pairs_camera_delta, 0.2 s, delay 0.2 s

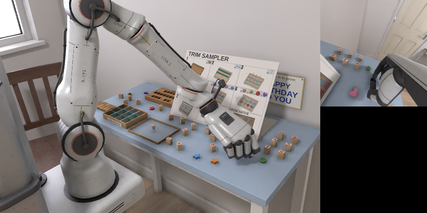R 279 163 1004, 30 80 53, 60 27 -75, 3, tips 24 47 155, 26 82 157, 9 62 96, -14 59 86, -30 57 78. Base. Camera 623, -8 -90 -43

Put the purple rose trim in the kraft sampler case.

position x=-21 y=-34 z=+3 rotation rx=-1.4 ry=-0.3 rz=+0.9 grip=-3 thumb thumb_x=+0 thumb_y=+2 thumb_z=-1 index index_x=+0 index_y=-2 index_z=-1 middle middle_x=+0 middle_y=+0 middle_z=+1 ring ring_x=+0 ring_y=+0 ring_z=+0 little little_x=+1 little_y=+0 little_z=+0 | base forward=+0 left=+0 turn_left=+0.0
